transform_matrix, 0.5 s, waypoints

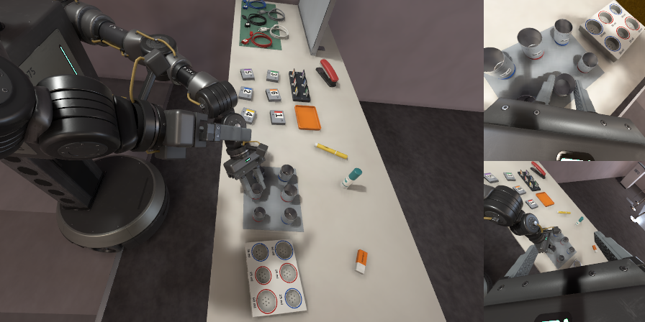R 604 -259 335, 71 45 -54, 70 -46 55, 110. L 715 -214 37, 46 -51 -73, -74 -67 0, 37. Camera 622 -526 644, 6 56 -83, 100 2 9
right matrix: 0.000 0.702 0.712 0.604 0.768 -0.455 0.449 -0.259 0.640 0.547 -0.540 0.335; gripper: 0.110
left matrix: 0.487 -0.745 0.456 0.715 -0.544 -0.667 -0.509 -0.214 0.683 -0.001 -0.730 0.037; gripper: 0.037

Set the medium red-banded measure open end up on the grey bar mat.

right matrix: 0.001 0.703 0.711 0.605 0.768 -0.456 0.450 -0.259 0.641 0.546 -0.540 0.334
left matrix: 0.495 -0.745 0.448 0.715 -0.548 -0.667 -0.504 -0.214 0.674 0.004 -0.738 0.034; gripper: 0.058
